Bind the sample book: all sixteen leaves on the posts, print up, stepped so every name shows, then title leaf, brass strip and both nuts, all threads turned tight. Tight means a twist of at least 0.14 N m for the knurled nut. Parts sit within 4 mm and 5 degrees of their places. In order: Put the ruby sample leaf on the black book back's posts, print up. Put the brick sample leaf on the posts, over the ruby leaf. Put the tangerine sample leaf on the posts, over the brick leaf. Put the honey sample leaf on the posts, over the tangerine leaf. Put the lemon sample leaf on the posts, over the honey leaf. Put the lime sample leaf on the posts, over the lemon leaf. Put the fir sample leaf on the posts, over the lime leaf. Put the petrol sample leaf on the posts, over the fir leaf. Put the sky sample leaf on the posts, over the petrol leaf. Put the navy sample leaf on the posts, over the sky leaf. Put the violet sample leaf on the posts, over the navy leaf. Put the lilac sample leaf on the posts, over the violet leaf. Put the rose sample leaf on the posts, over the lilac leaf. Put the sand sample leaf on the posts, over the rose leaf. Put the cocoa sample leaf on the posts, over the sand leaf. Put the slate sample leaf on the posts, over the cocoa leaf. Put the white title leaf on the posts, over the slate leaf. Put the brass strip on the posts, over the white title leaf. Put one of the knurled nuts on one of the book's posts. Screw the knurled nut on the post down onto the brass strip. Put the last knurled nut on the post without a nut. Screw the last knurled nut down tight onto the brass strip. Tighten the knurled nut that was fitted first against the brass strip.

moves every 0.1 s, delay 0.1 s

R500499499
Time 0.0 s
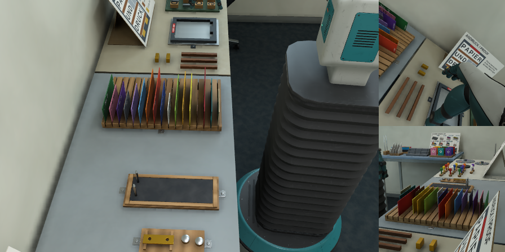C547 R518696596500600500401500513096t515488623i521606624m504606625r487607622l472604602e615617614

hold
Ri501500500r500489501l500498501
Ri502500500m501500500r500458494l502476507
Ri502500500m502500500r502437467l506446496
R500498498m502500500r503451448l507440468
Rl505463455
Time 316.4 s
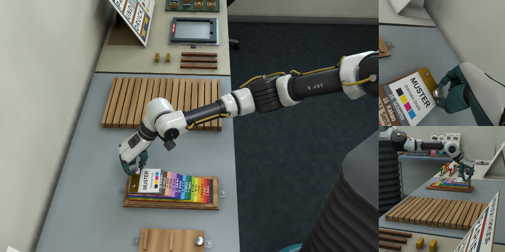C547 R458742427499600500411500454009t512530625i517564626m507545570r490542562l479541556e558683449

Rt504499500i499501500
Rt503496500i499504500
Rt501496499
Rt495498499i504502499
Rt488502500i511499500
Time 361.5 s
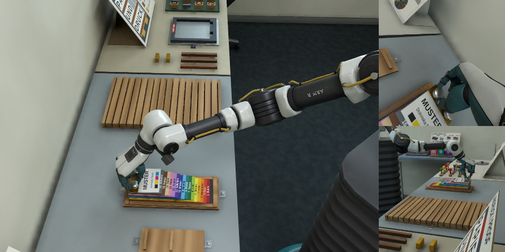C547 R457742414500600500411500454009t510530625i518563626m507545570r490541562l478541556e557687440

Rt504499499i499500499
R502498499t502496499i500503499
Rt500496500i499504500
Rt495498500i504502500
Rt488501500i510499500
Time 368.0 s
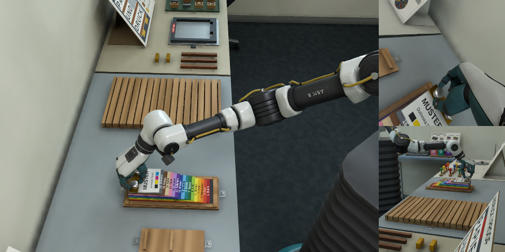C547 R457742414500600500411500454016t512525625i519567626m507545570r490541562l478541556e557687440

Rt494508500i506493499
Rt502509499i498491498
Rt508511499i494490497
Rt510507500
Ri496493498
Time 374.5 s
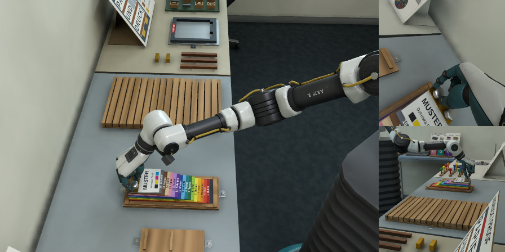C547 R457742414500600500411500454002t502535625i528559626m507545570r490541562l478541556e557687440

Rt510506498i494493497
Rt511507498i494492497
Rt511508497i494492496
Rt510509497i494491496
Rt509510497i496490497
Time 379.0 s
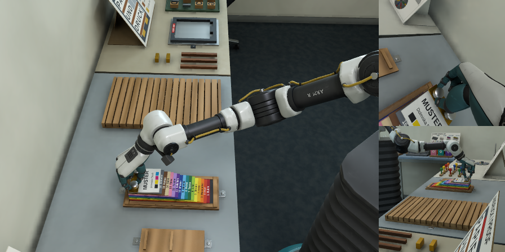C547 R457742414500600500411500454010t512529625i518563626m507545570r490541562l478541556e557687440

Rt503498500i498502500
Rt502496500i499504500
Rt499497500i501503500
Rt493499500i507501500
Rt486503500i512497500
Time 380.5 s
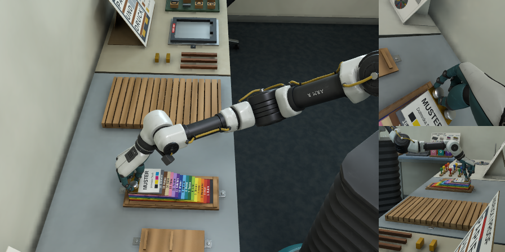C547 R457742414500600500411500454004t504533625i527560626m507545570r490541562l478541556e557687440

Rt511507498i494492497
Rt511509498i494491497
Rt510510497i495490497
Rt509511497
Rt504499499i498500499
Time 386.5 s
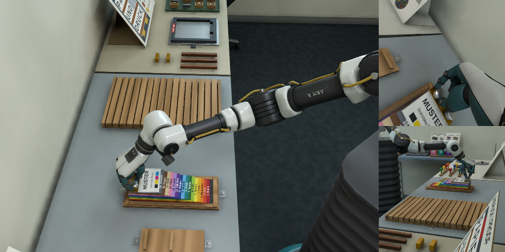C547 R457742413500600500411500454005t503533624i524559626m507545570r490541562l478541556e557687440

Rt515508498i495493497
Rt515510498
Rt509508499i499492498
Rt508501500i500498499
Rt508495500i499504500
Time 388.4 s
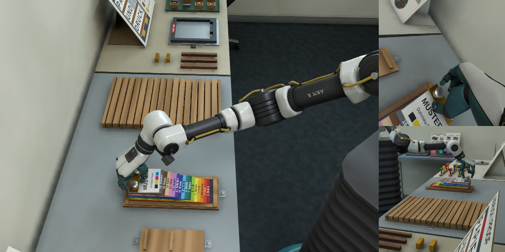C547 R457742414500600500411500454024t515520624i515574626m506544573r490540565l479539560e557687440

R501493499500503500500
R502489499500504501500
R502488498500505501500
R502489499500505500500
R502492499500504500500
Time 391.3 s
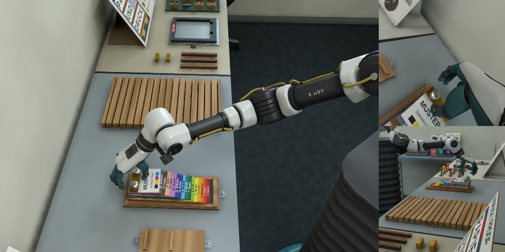C547 R457737413500600500407500462049t515516625i524580626m506580625r490540566l479539560e558687442

Rt500501500i500498500m500498500
Rt500501500i500497500m500497500
Rt500501500i500498500
Rt501506499i500495499m500495499r500500499l500500498
Rt500502500i500498500m500499500r500500501l500500499
Ri500501500r500500501l500500501
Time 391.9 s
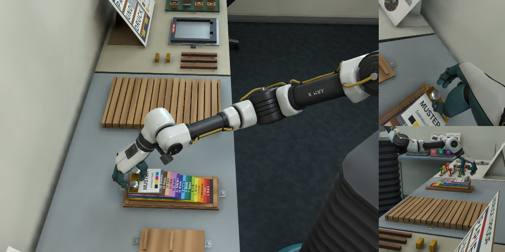C547 R457737413500600500407500462033t515522624i524571625m506571625r490540565l479539559e558687442

R501499500i500501500l500500501
R501500500
R501500499
R501500499
R501501499
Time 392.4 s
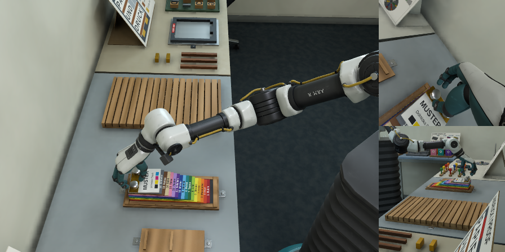C547 R457738413500600500407500462033t515523624i524570625m506571625r490540566l478539560e558688442

R502501500
R502501500
R501501500
R501502500
R501502500
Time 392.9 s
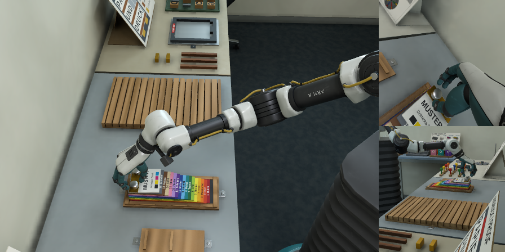C547 R457740413500600500407500462033t515523624i524570625m506571625r490540566l478539560e558688441

R501502499
R501501499
R501501499
R501501499
R501501499
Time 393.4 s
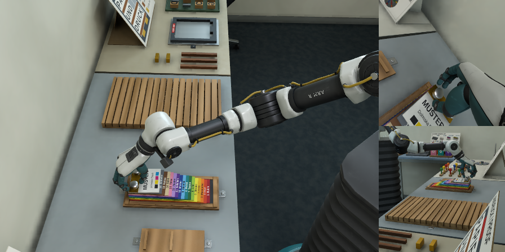C547 R457742413500600500407500462033t515523624i524570625m506571625r490540566l478539560e558688440

R501500500
R502500500
hold
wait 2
Rt500506500i500496500m500495500
hold
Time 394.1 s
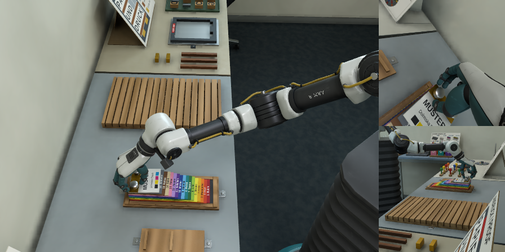C547 R457742413500600500407500462033t515523624i524570625m506571625r490540566l478539560e558689440

Rt500505500i500496500m500495500
Rt500505500i500496500m500495500
Rt500500499i500496500m500495500
Rt500499500i500496500m500495500
Ri500496500m500499500
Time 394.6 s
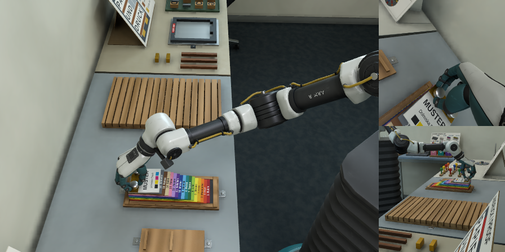C547 R457742413500600500407500462020t515528625i524564625m506564626r490540566l478539560e558689440

Ri499500500m500499499
Rt501510498i499497499m500495498r500500499l501500499
Rt502518494i499493497m499491496r500500497l501500497
Rt501516496i499493498
Rt501516495i499492498m499491496r500500497l501500497
Rr500500497
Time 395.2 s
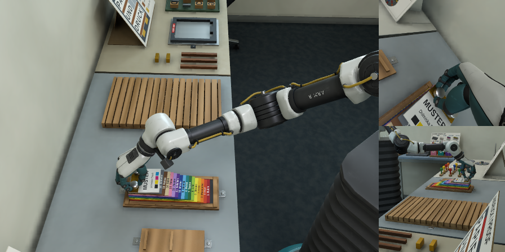C547 R457743413500600500407500462017t515530624i524562625m506561625r490540564l479539557e558689440

Rr500500497l500500498
Rr500500497l500500498
hold
Rr500501497l500501498
hold
hold
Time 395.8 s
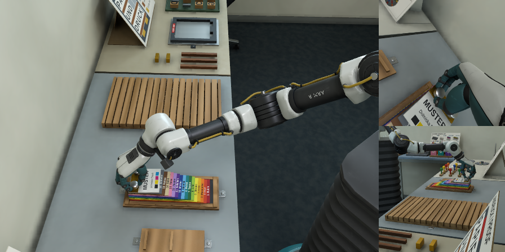C547 R457743413500600500407500462016t515530624i524562625m506561625r490541559l479540553e558689440

R501497500r500501498l500501498
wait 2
R500497500500504500500r499501499l500501500
R500497500500508500500
R501497499500510500500
R501497499500510500500r500501500
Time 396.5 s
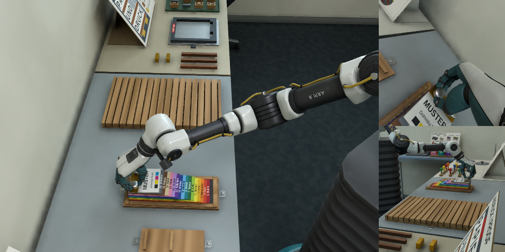C547 R457743413500600500406500467016t514530624i524561625m506561625r490542556l478542551e558689439

R501497500500510500500
R501497500500510500500t504519494i498492497m500491496
R501497500500510500500t505521493i498491497m500490496
R501497499501510500500t506524492i498490496m500489495
R501497499501510500500
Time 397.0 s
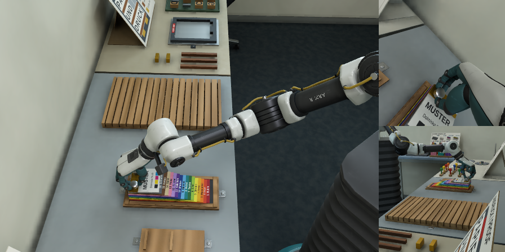C547 R457743413500600499401500484016t512530624i523561625m506561625r490543556l478542551e560691437

R501497499500509500500m500488495
R502497500500507500500t509524492
R502497500500505501500
R502497499500504500500
R502497499500504500500t511524491m498487494
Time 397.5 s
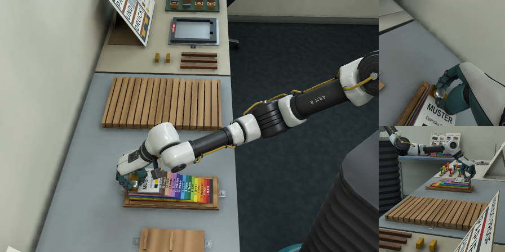C547 R457743413500600500400500498015t510530624i523560624m507562625r490543556l478542551e560693434

R501497499500504500500
R501497500500504500500
R501497500500504500500
R501497500500504500500t512524491
R501497500500504500500
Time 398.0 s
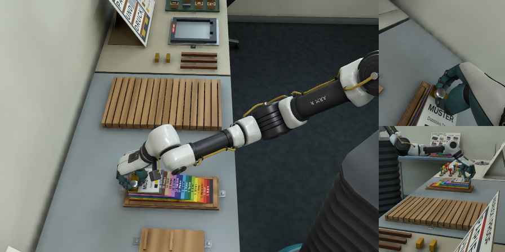C547 R457743413500600499400500504015t512530624i523560624m506562626r490543556l478542551e560693433

R502497500500504500500
R502497500500503500500t504522492m500486494
R502497501501504500500
R502497501500507500500
R502497500500508500500
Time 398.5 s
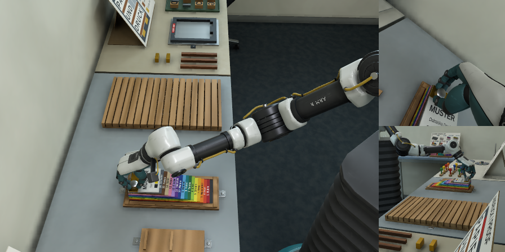C547 R457743413500600500400500510014t517531624i523559624m507562625r490543556l478542551e560694432

R502497500500507500500
R502497500500505500500
R501498500500498500500
Rt505522492i499493498m498484493
R502497501
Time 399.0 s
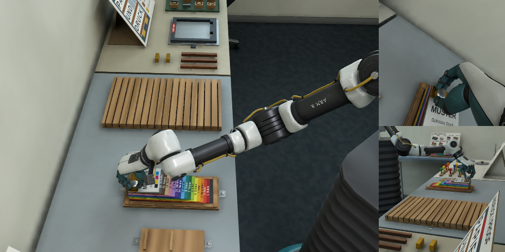C547 R457743413500600500401500516014t516531624i523558624m507562625r490543556l478542551e560694430

hold
hold
Rt502512497i499497499m500492497
Rt501500500i500501500m501500500
Rt500498500i500502500m500502500
Rt500496500i500504500m500504500
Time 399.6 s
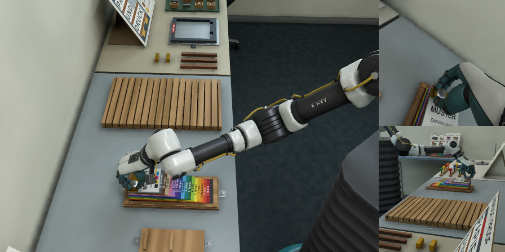C547 R457743413500600500401500515016t515530624i523559625m506563626r490543556l478542551e560694430

Rt500492500i500510500m499509500r500499502l500499501
Rt500492500i500512500m500508500r500500504l501498505
R501498499t500496500r500499503l500499503
Ri500503500r500497504l501498503
Ri500500501r500498504l501498503
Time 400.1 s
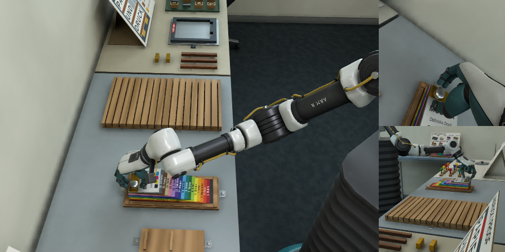C547 R457742414500600500401500515036t516521624i524572625m506573626r490542560l478540555e560694430

Rm500499500r500498504
R501495500r500500502
R502490501500498500500r500500502l500500501
R502486504500495500500l500500501
R502485508500490500500r500500502
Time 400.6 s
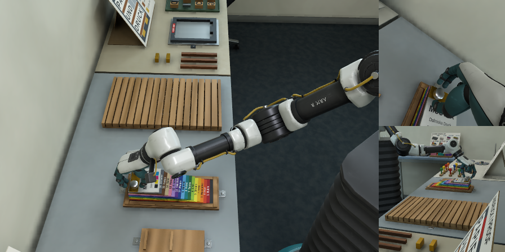C547 R457741413500600500401500514036t516521624i524572626m506572626r490540564l479538558e560694431

R502486512500486500500l500501501
R502488514500484500500
R502492514500484500500
R502494514500484500500
R502497514500484500500
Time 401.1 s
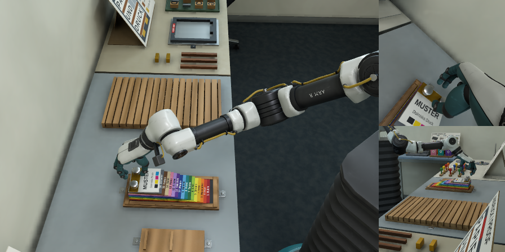C547 R457736419500600500400500491035t516521624i524572626m506572626r490540566l478539559e560688444

R502499514499484500500
R502501512499486500500
R502503509500489500500
R501503505500493500500
R501501502
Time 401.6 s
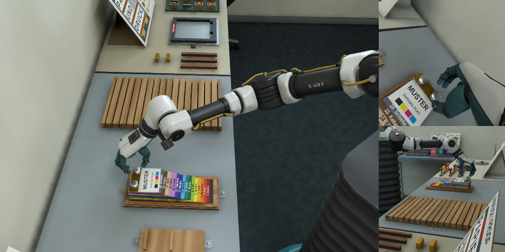C547 R458736426500600500406500465035t516521624i524572626m506572626r490540566l478539559e559682452

R501499500
hold
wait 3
R502499499
hold
R501499499
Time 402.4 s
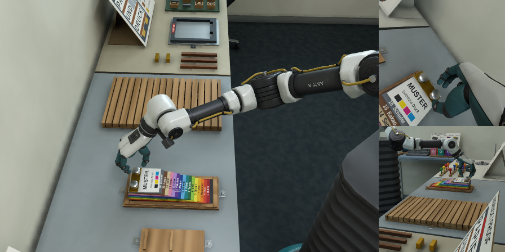C547 R458737427500600500407500463035t516521624i524572626m506572626r490540566l478539559e559682452

R501499499
hold
hold
R501500499t500502500i500498499m500498499
R501503499t500507499i500495499m500496499r500501498l500500499
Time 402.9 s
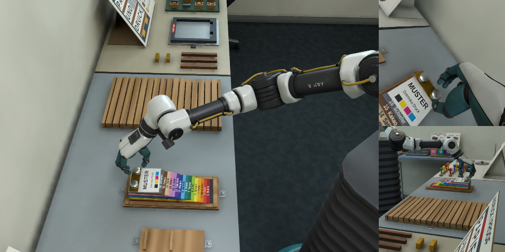C547 R458738427500600500407500463035t516521624i524572626m506572626r490540566l478539559e559682452

R501507499t500502500i500498500m500498500r500501500l501500500
R501508500t500507499i500496500m500496499r500501498l501500499
R501507500t499497501i500502501m500502501r500500501l500500501
R501505500501499500500i500502500m500502500l500500501
Ri500503500
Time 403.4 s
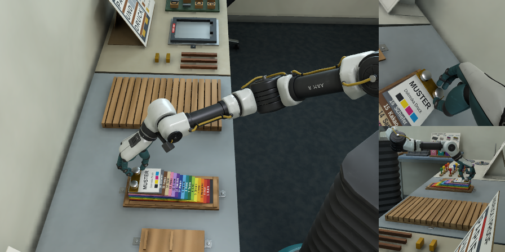C547 R458741426500600499407500463026t516527624i524568625m506568625r490541565l479539559e559684450

R501499500500500500500
hold
hold
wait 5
Rt500506500i500495500m500496500
hold
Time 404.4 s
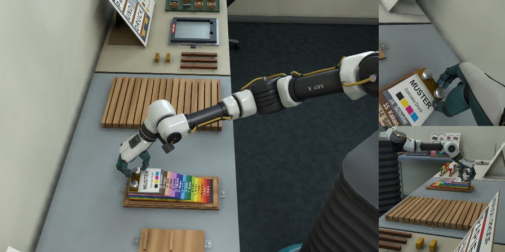C547 R458743427500600500407500463032t515523625i524571625m506570625r490540566l479539560e559684449

Rt500506500i500495500m500496500
Rt500505500i500495500m500496500
Rt500500499i500495500m500496500
Rt500499499i500495500m500496500
Ri500500499m500496501
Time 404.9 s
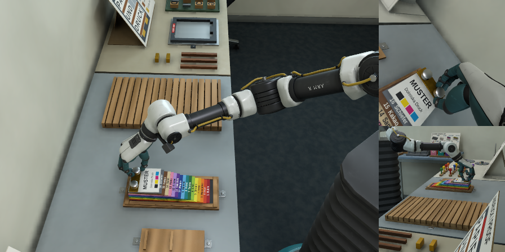C547 R458742427500600500407500463020t515528624i524563626m506564625r490540566l479539560e559684449

R501498499m500495500
Rt501506499i499496499m500499499
Rt502516496i499491498m500495496r500500497l500500498
Rt502523493i498488497m500492495
Rt502517495i499491498m500493497r500500497l501500497
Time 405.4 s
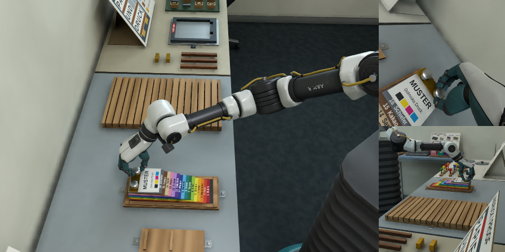C547 R458743427500600500407500463017t515529624i524561625m506562625r490540565l479539558e559684449

Rr500500497
Ri498491497r500500497l501501498
Rr500500497l500500498
hold
Rr500500497l500500498
hold
Rr500501498l500501498
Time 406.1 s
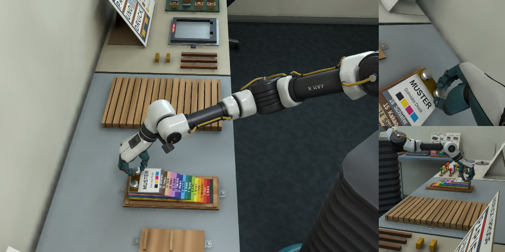C547 R458743427500600500407500463017t515529624i523561625m506561625r490540559l479540554e559684449

hold
R501497499500504500500
R501497499500508500500r499501499l500501499
R501497499500509501500
R501497500500510501500
R501498500500510500500i499491497r500501499l500501499
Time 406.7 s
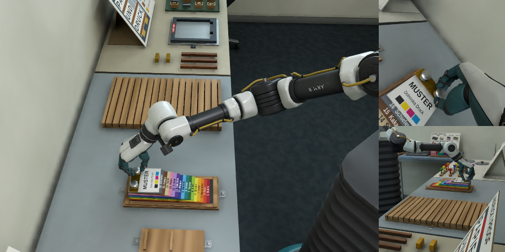C547 R458742427500600500404500471017t514529624i523561625m506562625r490542557l478541552e560685449

R501498500501510500500t503518495
R501497500501510500500t504520494i499490497m499491496r500501499
R501497500500510500500t505522492i498489496m499489495
R501498500500510500500t506523492
R501497500500510500500
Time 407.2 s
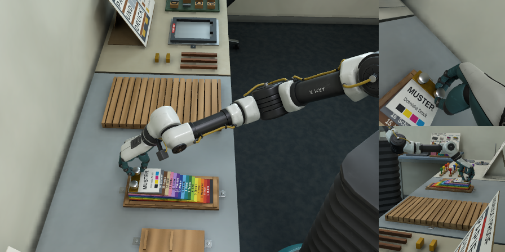C547 R458742426500600500401500488016t513530624i524559625m506562625r490543556l478542551e561687447

R501497500501510500500
R501497500501509500500
R502497500500507500500
R502497501500505500500t509523492
R501497501500504500500
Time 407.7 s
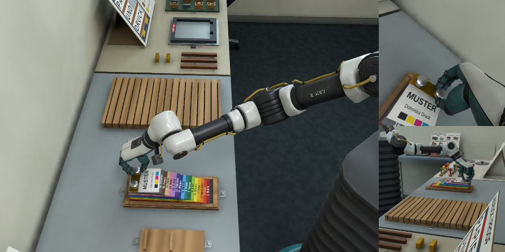C547 R458743426500600500400500503015t511530624i524559625m506563625r490543556l478542551e561689444

R501497500500504500500
R501497500500504500500
R501497500500504500500t510523492i497489496m500488495
R502497500501504500500
R502497500501503500500
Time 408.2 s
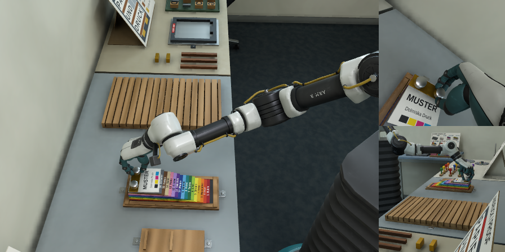C547 R458743426500600499400500510015t511530624i524559625m506562625r490543556l478542551e561690443

R502497500500503500500t511523492
R502497500500504500500
R502497500500504500500
R502497501500504500500
R502497501500504500500
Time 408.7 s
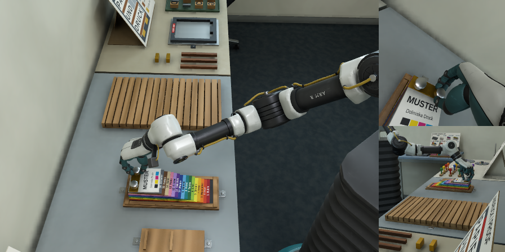C547 R458743426500600500401500515015t515530624i524559625m506563625r490543556l478542551e562691442

R502497501500504500500
R502497501500504500500
R502498500500499500500
R502498500500498500500
hold
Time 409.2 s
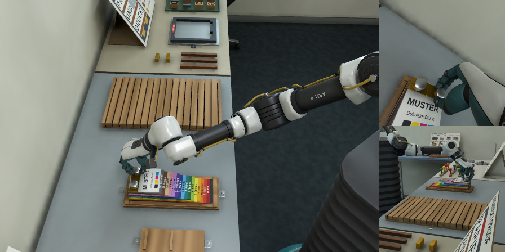C547 R458743426500600500402500519015t515530624i524559625m506563625r490543556l478542551e562691441

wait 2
Rt506516495i498492497m499491496
Rt502505499i499498499m500497499
Rt500499500i500501500m500501500
Rt500497500i500503500m500503500
Rt500495500i500506500m500505500
Rt500489500i500513500m500511500r500497503l500500503
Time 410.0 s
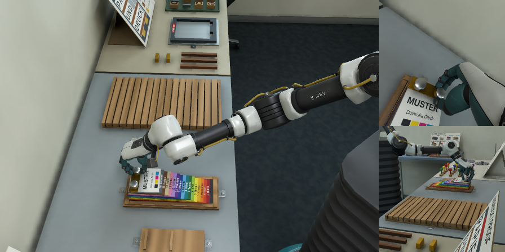C547 R458743426500600500402500518021t515528624i524562625m506565625r490543556l478542551e562691441

Rt500493500i500514500m500508500r500498506l500499504
R501498499i500507500m500504500r500499505l501497506
Rr500500503l501499503
Rr500500502
Ri500499500r500500502l500500502
Rr500500502
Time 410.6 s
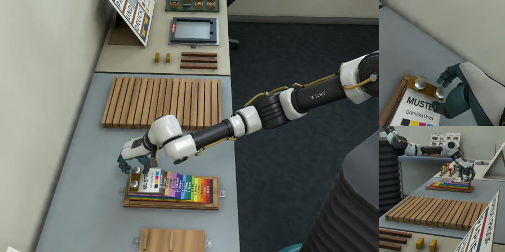C547 R458743427500600500402500518039t515520624i524574625m506574625r490540562l478541556e562691441

R501497499r500500502
R501494499500499500500r500500502l500500501
R501490499500497500500r500500502
R501488500500492500500l501499501
R502488500500487500500
R502490500500484500500
